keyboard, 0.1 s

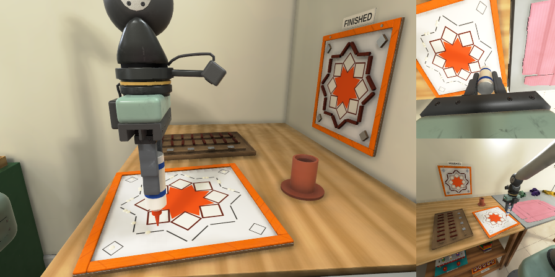R -77 151 303, 0 100 -1, 5 -1 -100, 29. Base. Camera 1024, 0 29 96, 100 1 0

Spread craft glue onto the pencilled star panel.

> d4 s1 x3
